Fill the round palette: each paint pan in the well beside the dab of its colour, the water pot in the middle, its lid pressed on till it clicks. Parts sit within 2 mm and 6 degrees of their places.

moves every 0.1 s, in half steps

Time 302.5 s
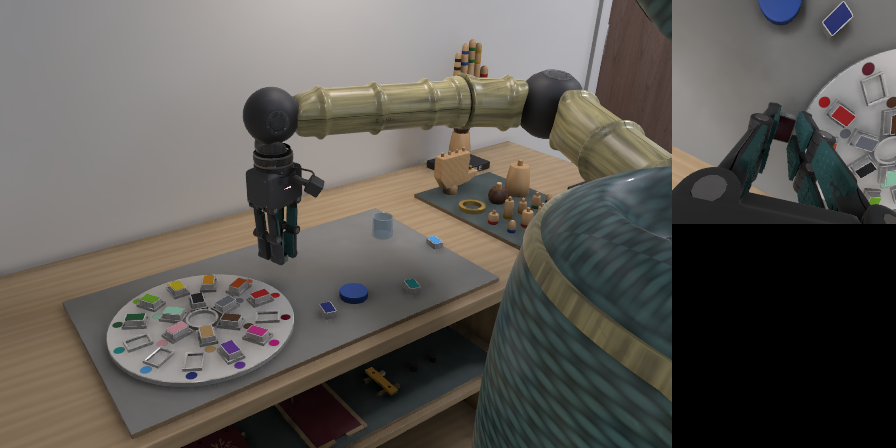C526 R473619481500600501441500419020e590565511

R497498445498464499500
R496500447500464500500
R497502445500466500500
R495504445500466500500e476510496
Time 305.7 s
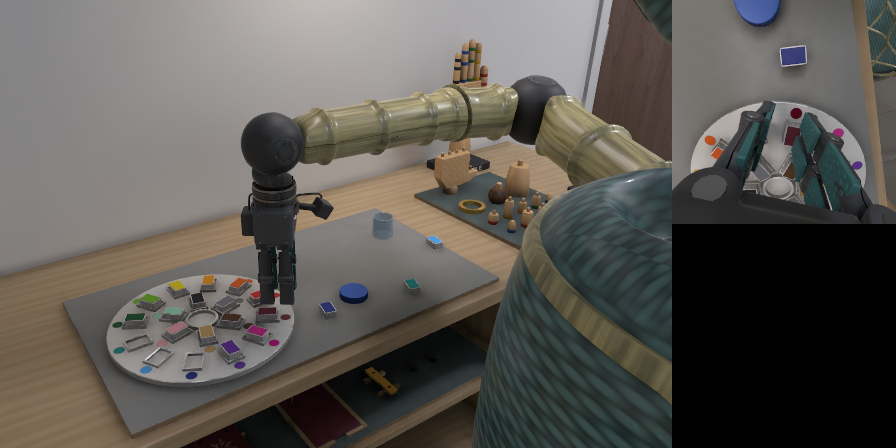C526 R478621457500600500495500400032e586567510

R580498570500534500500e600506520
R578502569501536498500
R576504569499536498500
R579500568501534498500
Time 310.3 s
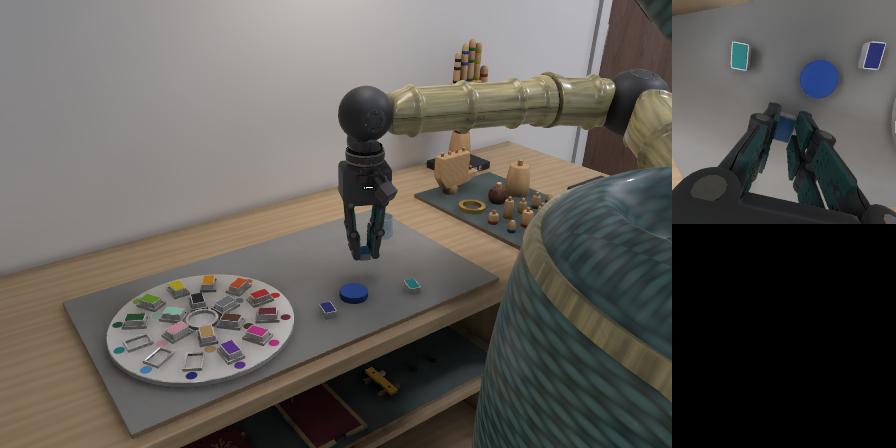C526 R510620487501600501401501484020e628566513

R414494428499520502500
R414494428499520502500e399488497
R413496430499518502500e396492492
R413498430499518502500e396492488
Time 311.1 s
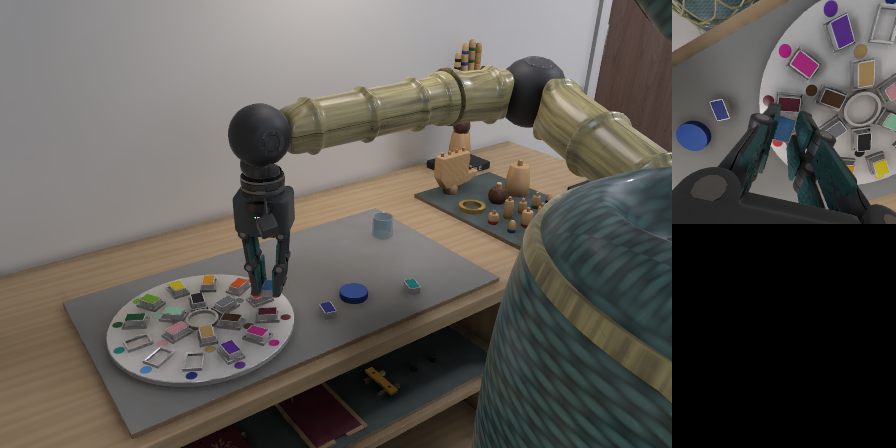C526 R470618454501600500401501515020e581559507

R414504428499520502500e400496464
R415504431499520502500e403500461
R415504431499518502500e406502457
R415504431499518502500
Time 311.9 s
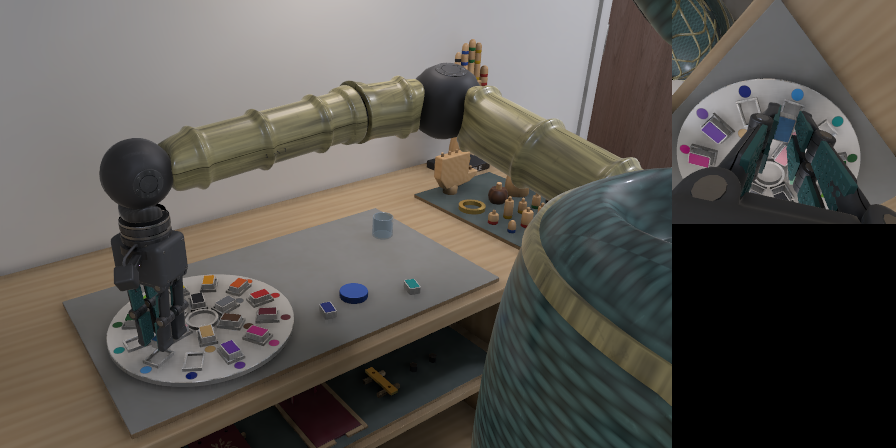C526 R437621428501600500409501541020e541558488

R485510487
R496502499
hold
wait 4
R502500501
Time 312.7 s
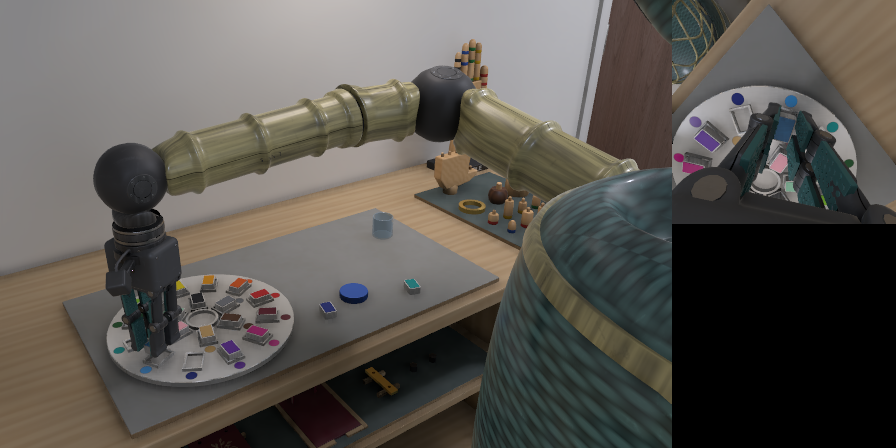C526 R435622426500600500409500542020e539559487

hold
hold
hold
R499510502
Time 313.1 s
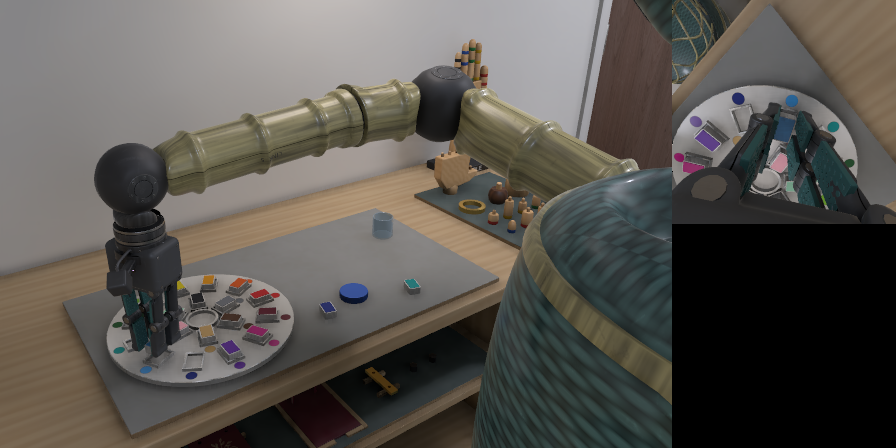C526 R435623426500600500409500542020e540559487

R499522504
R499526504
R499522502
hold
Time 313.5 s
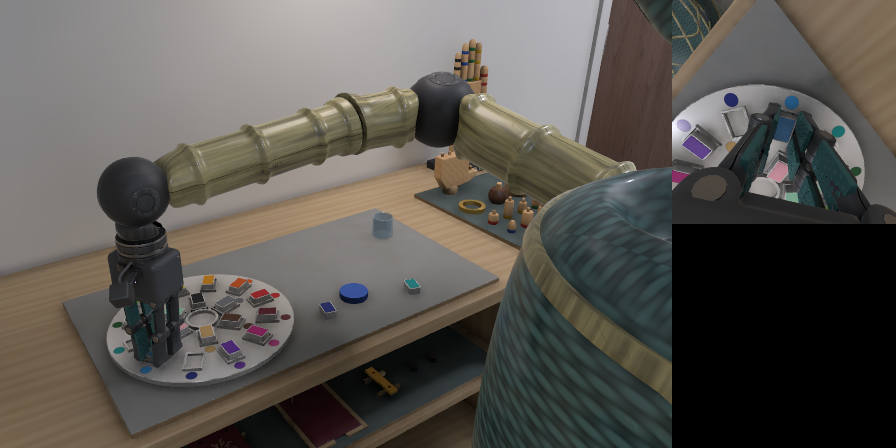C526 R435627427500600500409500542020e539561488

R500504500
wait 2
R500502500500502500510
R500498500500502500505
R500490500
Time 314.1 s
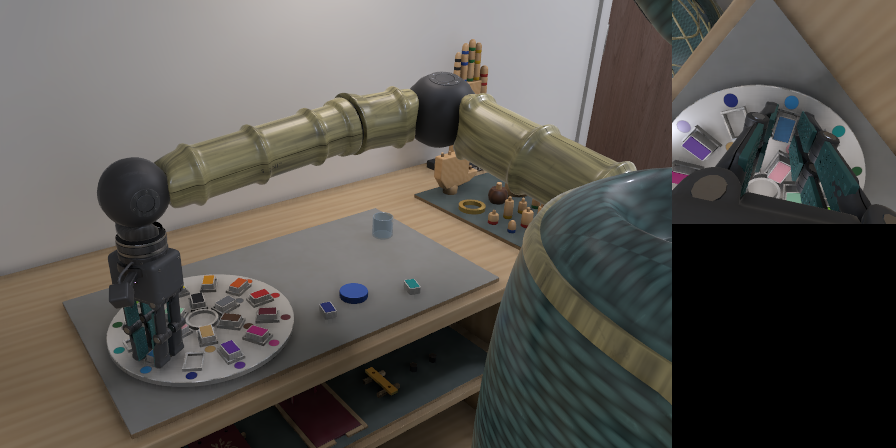C526 R435627427500600500410500543026e539561488

R504480501502498501500
R518472509502490501500
R538470519500480500507e535496524
R565478535498472499500
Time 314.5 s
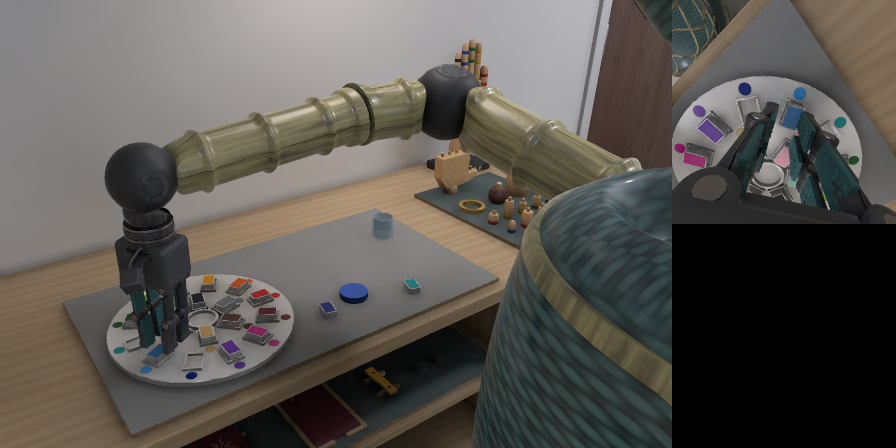C526 R439622429500600500407500536027e543559490

R587492545500466500500
R596500550501464498500
R596502550501464498500
R596502551501466498500e599514548
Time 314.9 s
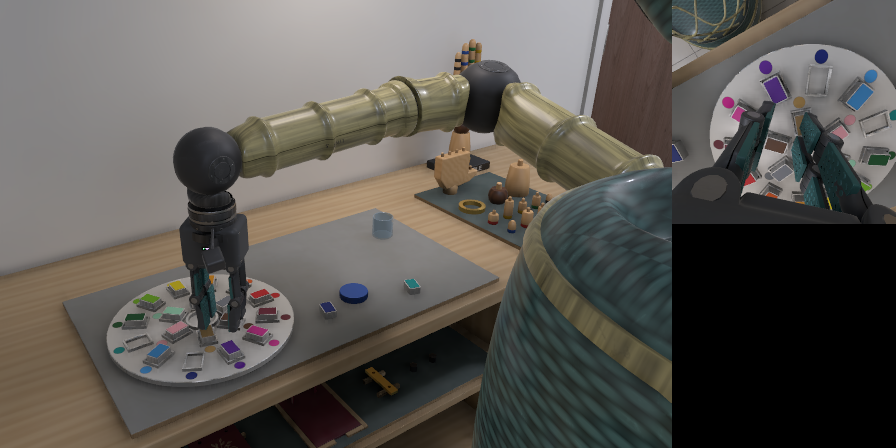C526 R456621438500600500401500514032e563559501

R598502552501466498500
R598504552499464498500
R596506550499464498500
R590508548501464498500
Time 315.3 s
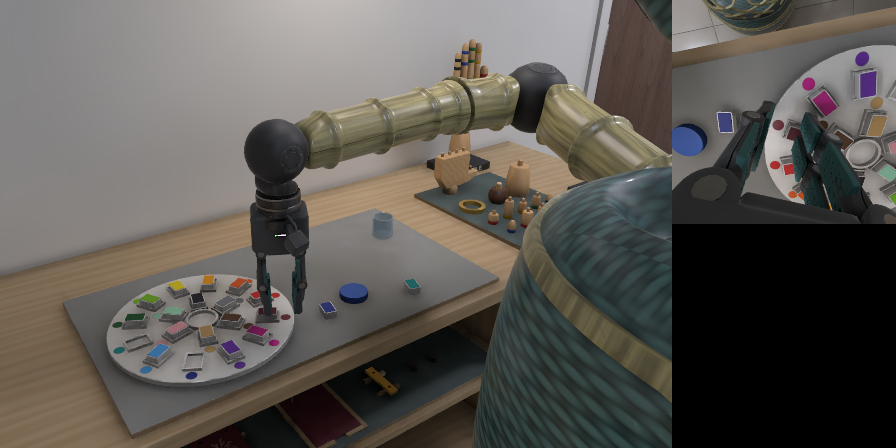C526 R480622450500600500401500484032e586562509

R581510543501466498500e590518521
R562516532501472498500e569522515
R540518519501480498500e545520510
R518512509501490498500e518508503
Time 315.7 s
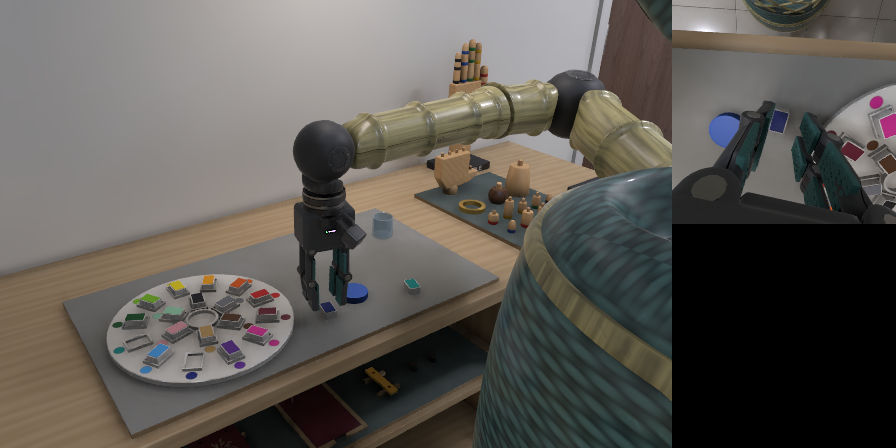C526 R494625457500600500407500464032e601566513

hold
hold
R498498499500500500500
R500502500
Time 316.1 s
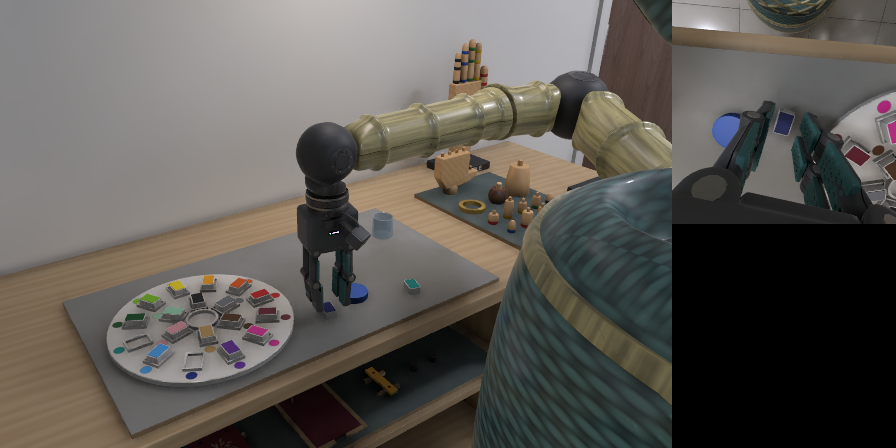C526 R495626458500600500407500462032e602566513

R500512500
R499522502500502500500
R499520502
R500512500
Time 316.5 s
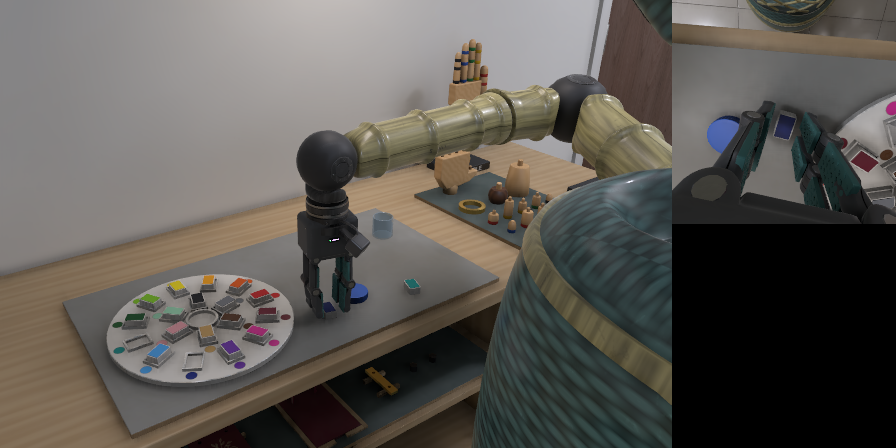C526 R495629458500600500407500463032e602568513

hold
R498502499500500500484
hold
R500500500500498500500
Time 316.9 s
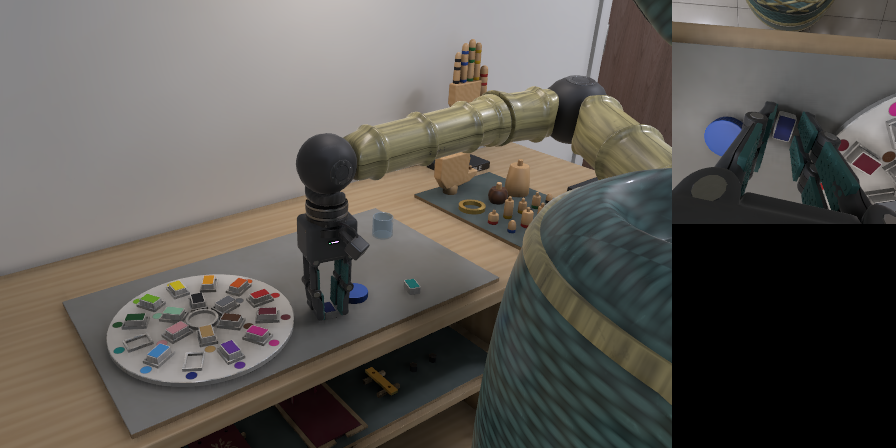C526 R495630458500600500407500463020e602568513

hold
hold
hold
hold
R501484498
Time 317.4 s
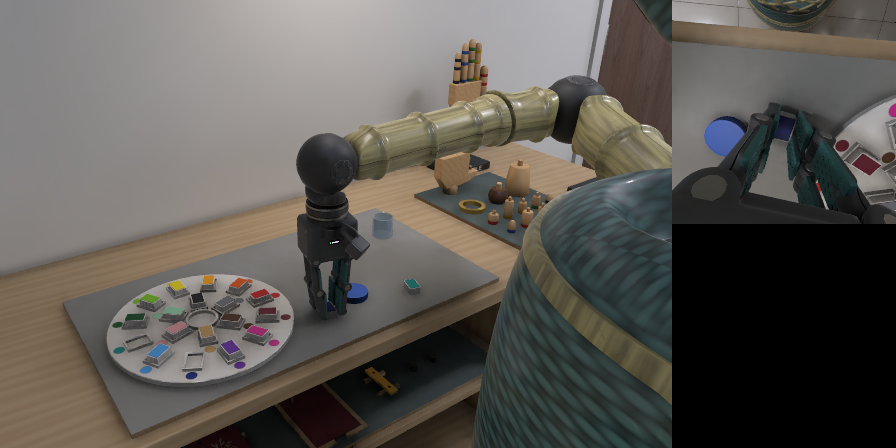C526 R495629458500600500407500462020e602568513

R499468498
R486464490500504500500
R469468477500508500500
R446474462500510500500e435486488
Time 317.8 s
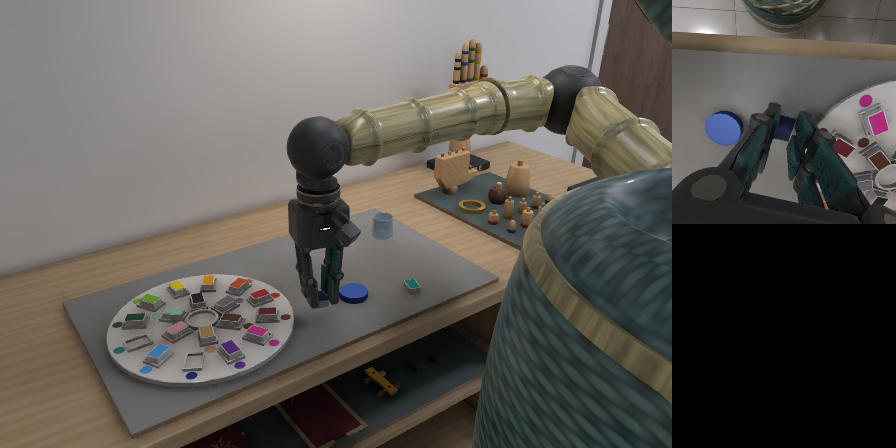C526 R490622455500600500406500466020e598564512

R431480450500512500500e416488483
R426486446500512500500e409486477
R424488446500512500500e408486472
R426490446499514502500e411488469
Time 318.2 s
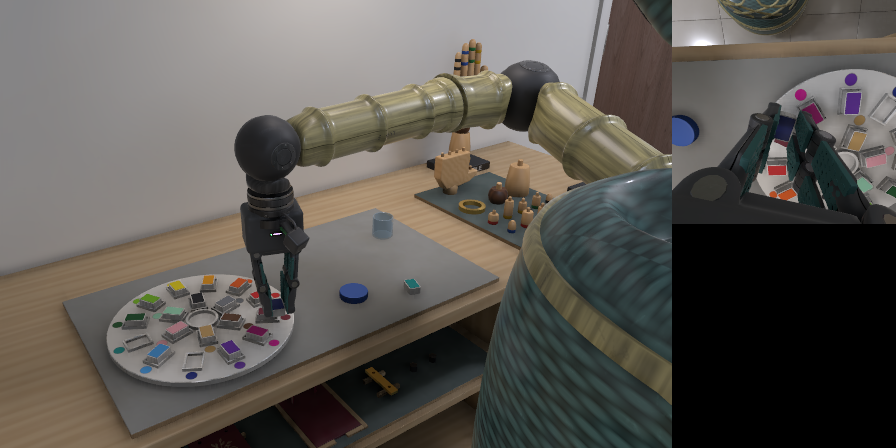C526 R476619445501600500404501474020e579561507

R426494444499514502500e415492468
R426498444499512502500e415494464
R426502444499512502500e419496463
R430506447499512502500e423500462
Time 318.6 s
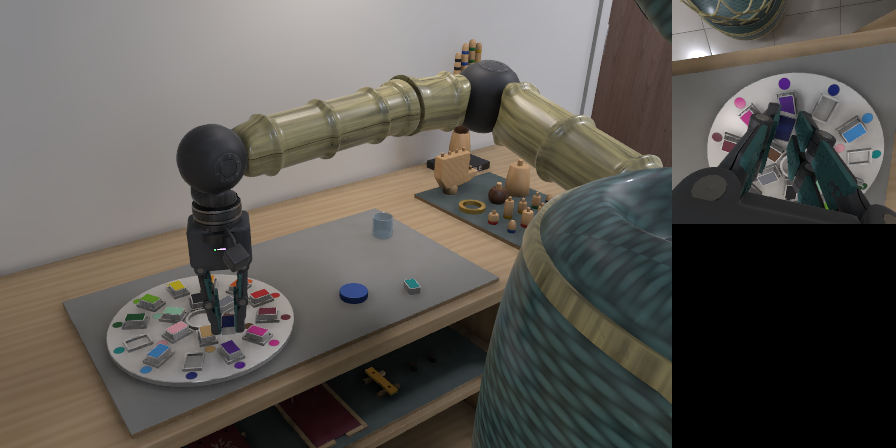C526 R457619431501600500401500485020e560559500

R436512453500512500500e433504465
R453518466502510501500e448506471
R470522479501508502500
R486514490
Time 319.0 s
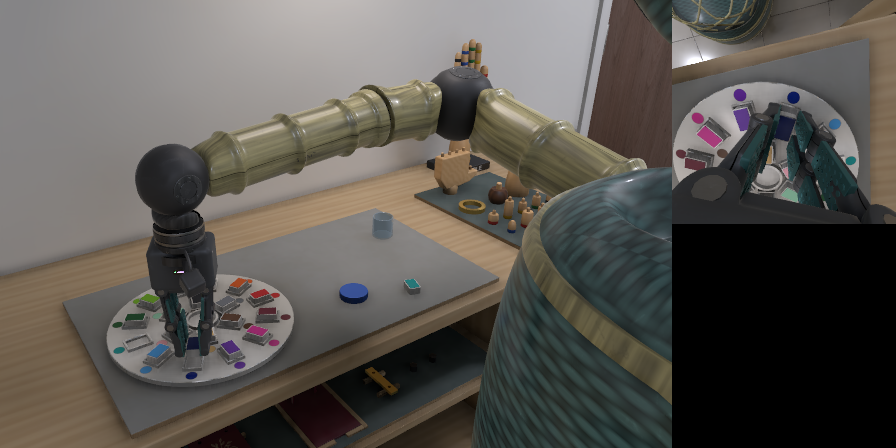C526 R448623425500600500400500492020e548560493

hold
hold
hold
R500508500
R500518500
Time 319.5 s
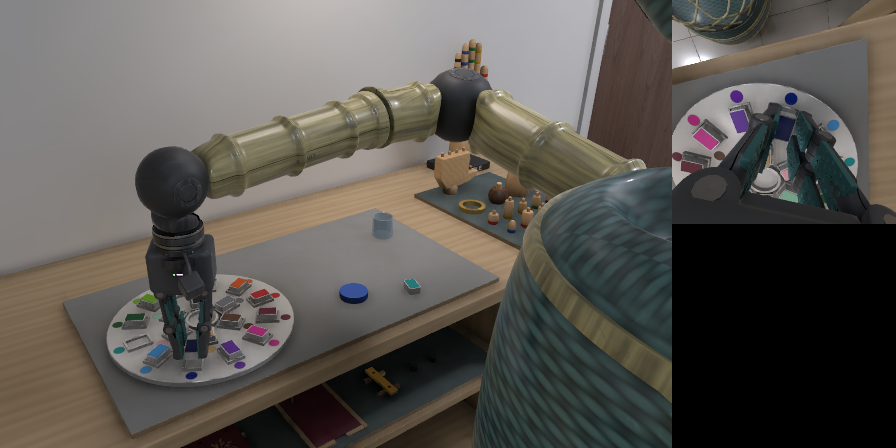C526 R448624425500600500400500491020e547561493

R500522500
R500520500
R500514500
hold
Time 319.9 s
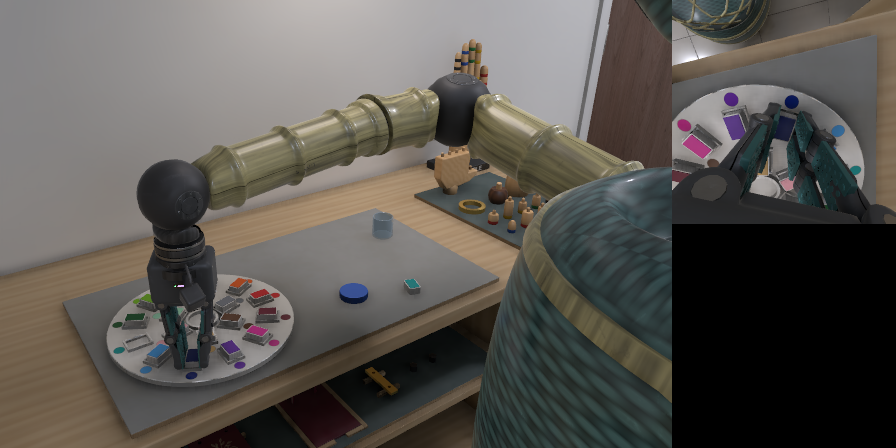C526 R448627425500600500400500491020e547563493

hold
R500502500500500500510
R500498500500500500505
R500490500
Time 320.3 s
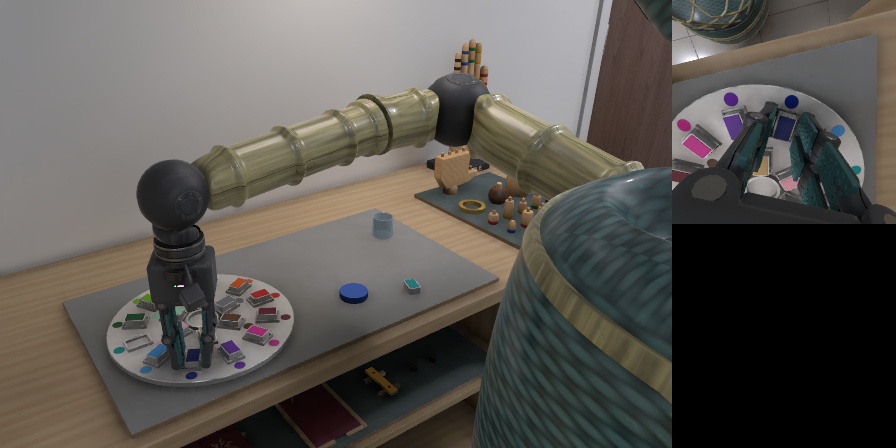C526 R448627425500600500400500491025e547563493

R504480501
R518472511
R535468522500498500507
R558476537500496500500
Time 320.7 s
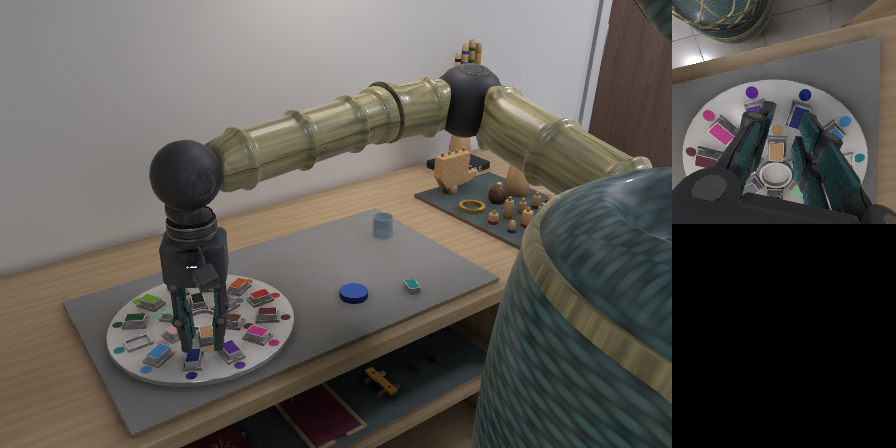C526 R453621428500600500400500490032e552559495

R578490549500494500500e581502543
R586500555498494499500e593510547
R586504555499494498500e591506540
R585504553501494498500e594506536
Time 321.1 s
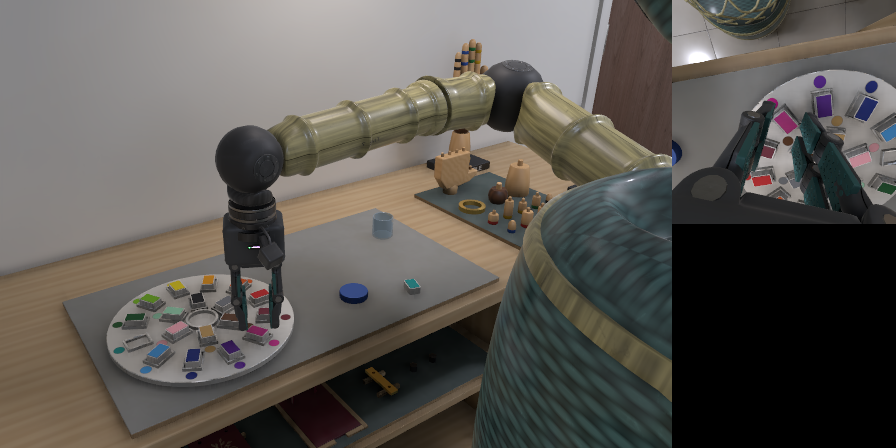C526 R470621438499600500401499486032e571560504

R587502553501494498500e599508534
R586500555501494498500e600508530
R586500555501494498500
R586500555501496498500
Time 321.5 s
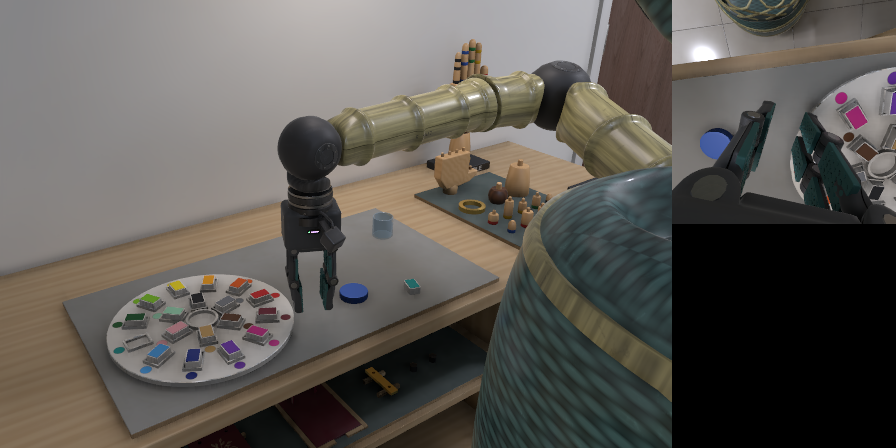C526 R491621451500600500402500482032e593562511

R586502555501496498500
R586504555501494498500e607512511
R587504553501494498500e610520508
R587504553500494500500
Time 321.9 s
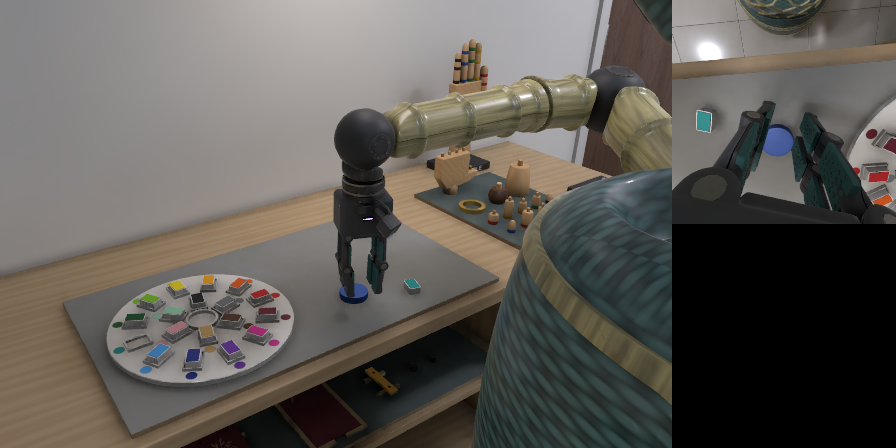C526 R510622463499600500403500478032e617564513

R585506553500494500500
R581508552501494498500
R574510548e594514489
R555512534501496498500e571516491
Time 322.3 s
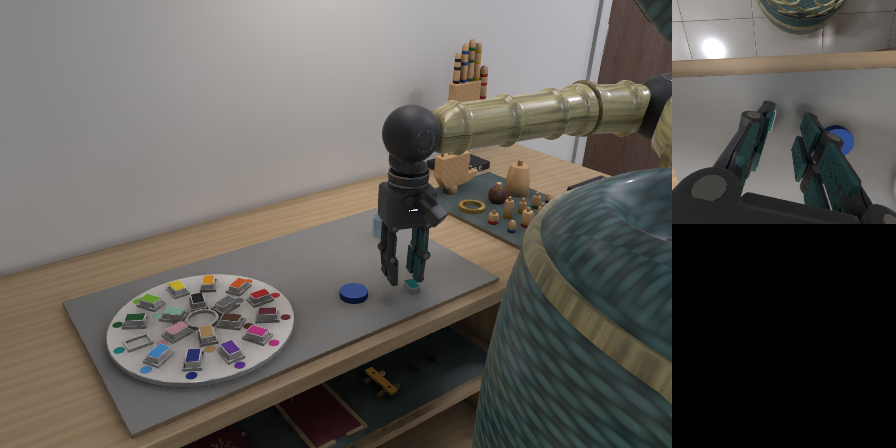C526 R527624474499600500403499474032e641567511

R535514522e543516493
R516508511
hold
hold
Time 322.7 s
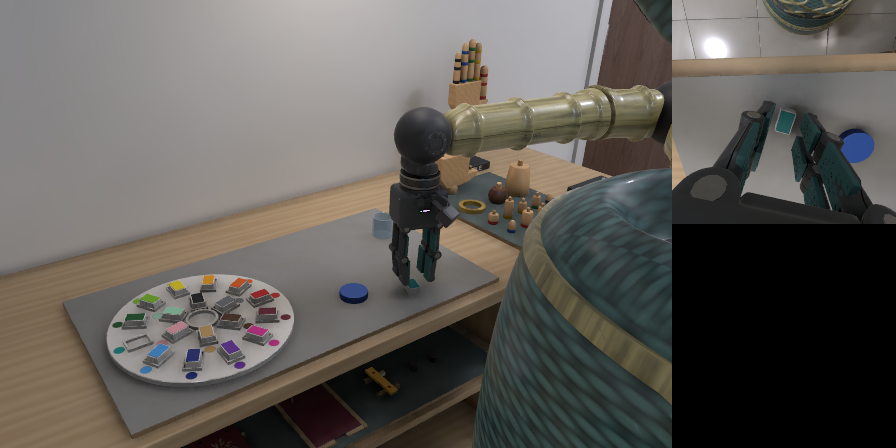C526 R531625476500600500404500473032e647569510

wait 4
R498500499
hold
hold
hold
R499514498
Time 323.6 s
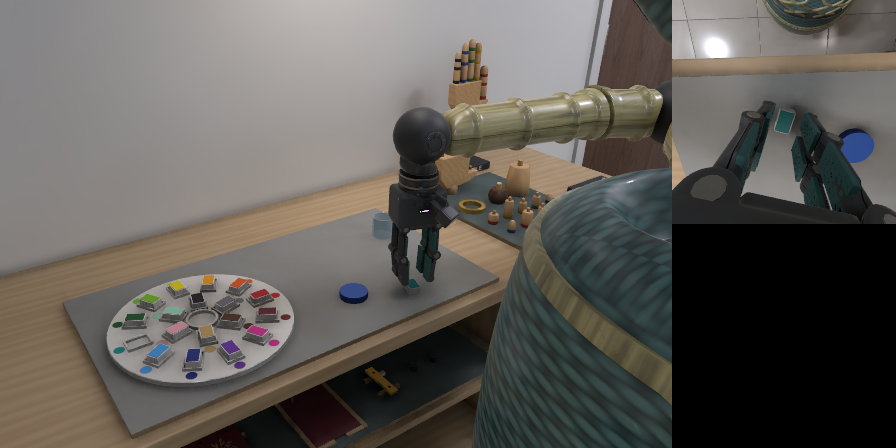C526 R531625476500600500404500473032e646569510

R499524498
R501522498
R500512500
hold
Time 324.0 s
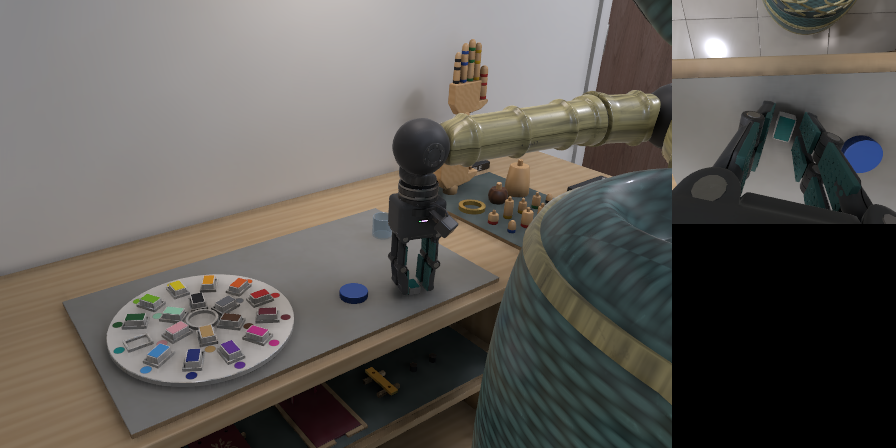C526 R531630475500600500404500473032e646571510

R498502499500500500484
R498500499500498500500
hold
hold
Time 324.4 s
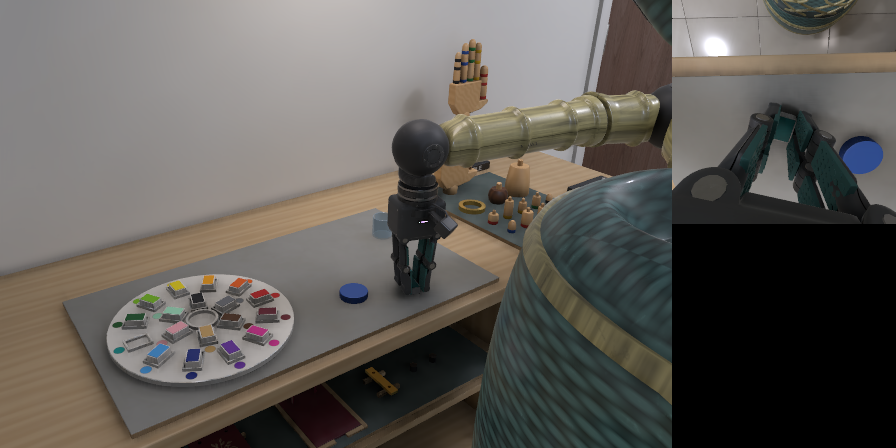C526 R530630475500600500404500472020e646571510

hold
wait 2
R501484498
R497468497
R481466493500508500500
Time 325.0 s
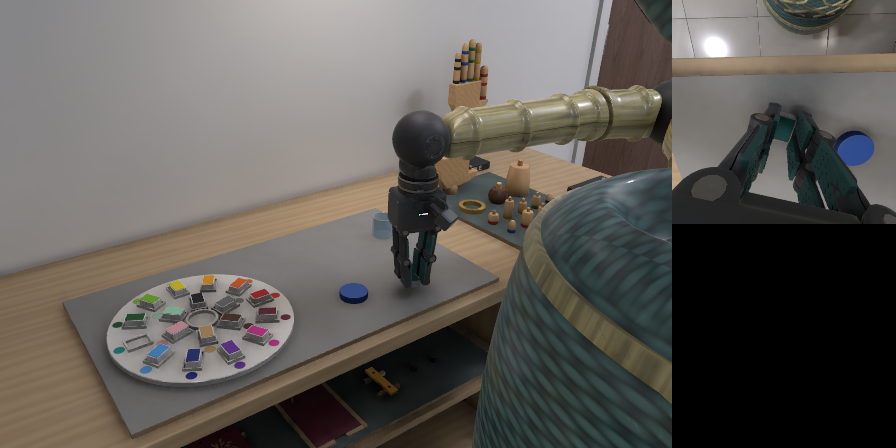C526 R530625475500600500404500473020e646569510

R461476485498518499500
R433482473498526499500e420484511
R410484465500530500500e393484512
R399486460502532501500e381482509
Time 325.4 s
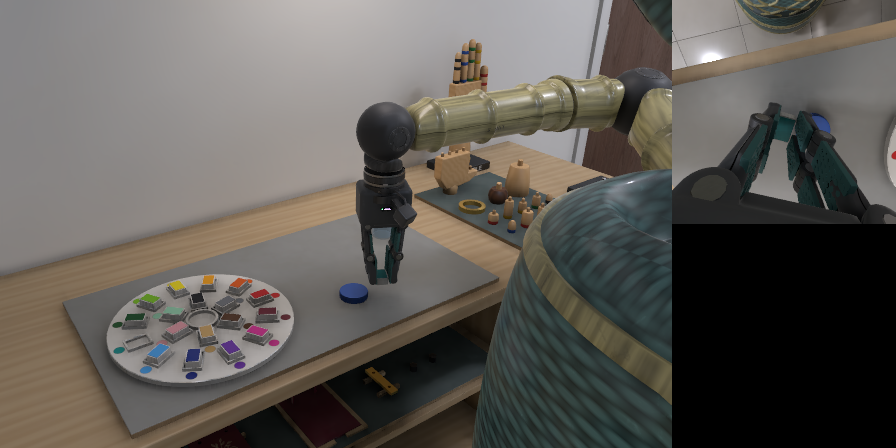C526 R517622470500600500401500490020e629565512

R399488460500532500500e385482503
R401490460499532502500e389482496
R401492460499532502500e391484490
R401492460499532502500e396488488
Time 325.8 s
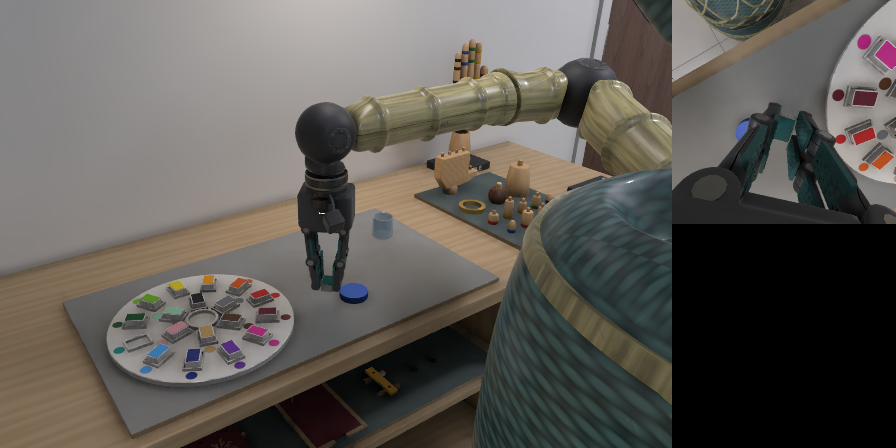C526 R492619461501600500401501517020e604561512

R401492460499532502500e395484481
R399496460501532502500e394488477
R399498462502532501500
R401498462500532500500
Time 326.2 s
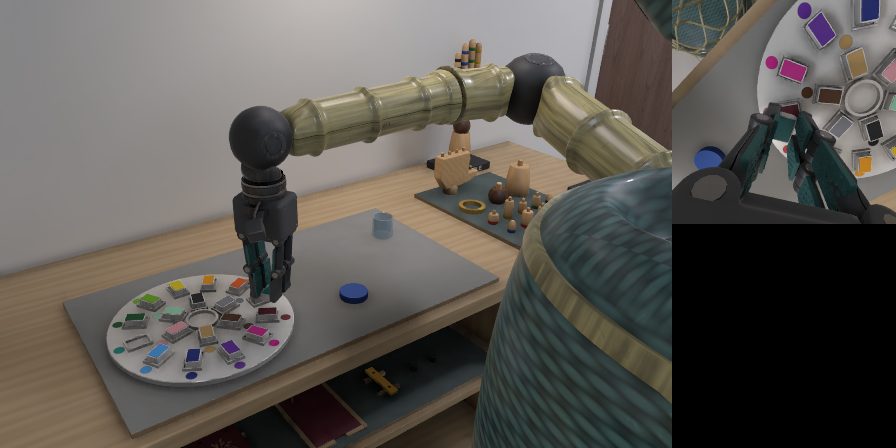C526 R470618452501600500409501541020e580558507

R402498463499532502500
R402502463501532502500
R401504460501532502500e406500457
R399504460501532502500
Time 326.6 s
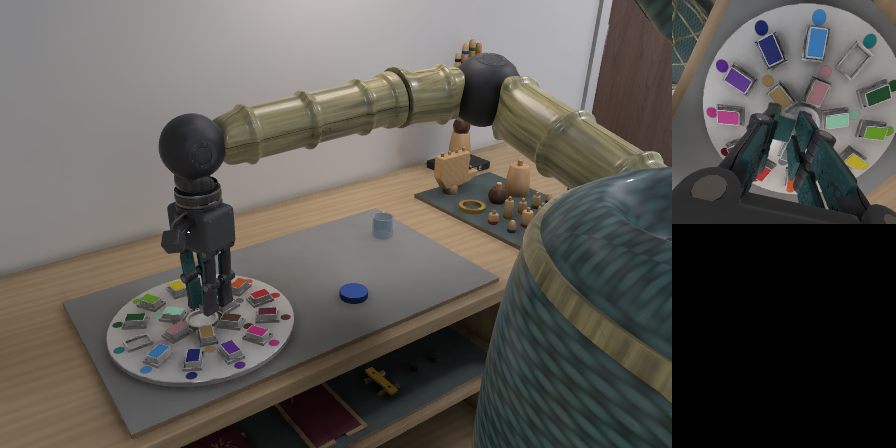C526 R448619444501600500421501562020e559556498

R402506463499532502500
R408508464499532502500
R415510468501532502500
R434514476501526502500
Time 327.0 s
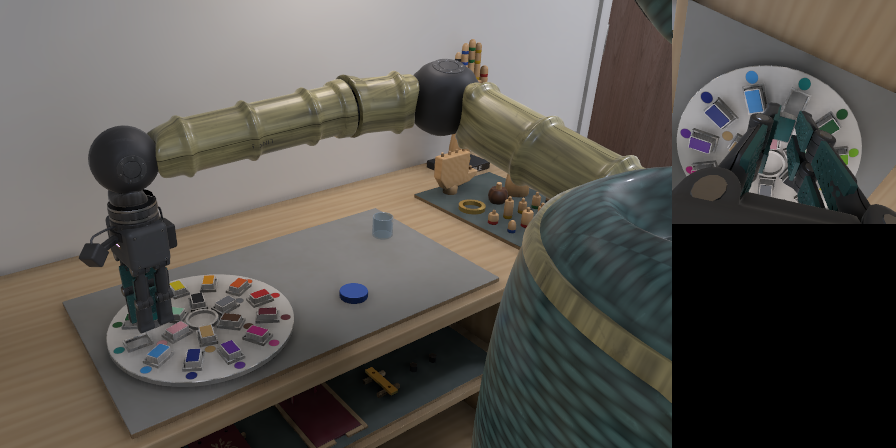C526 R429621436501600500438501579020e540556487

R459516484499518502500
R483510495499510502500
hold
hold
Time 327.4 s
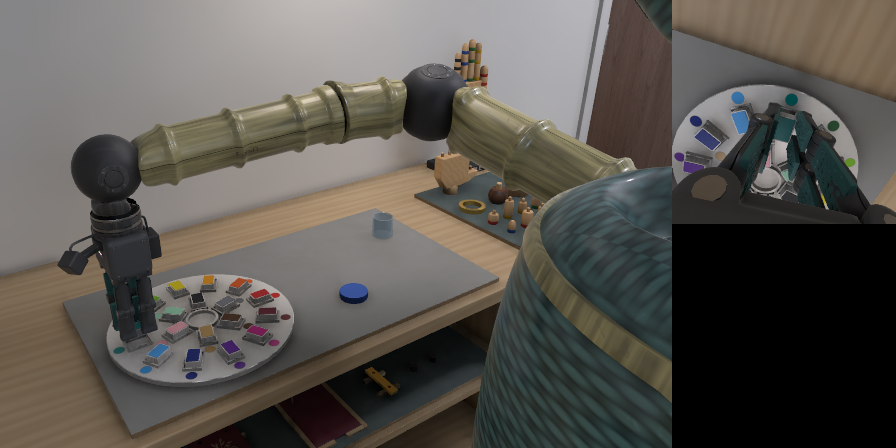C526 R425623435500600500443500582020e535557484

R500500500
hold
R500506500
R502514501
R502522501
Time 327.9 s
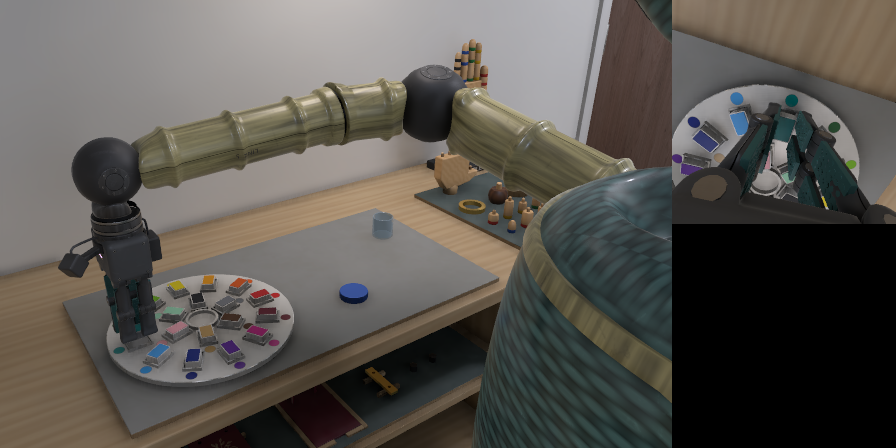C526 R425624435500600500443500582020e535558484

R500522500
R500516500
hold
hold
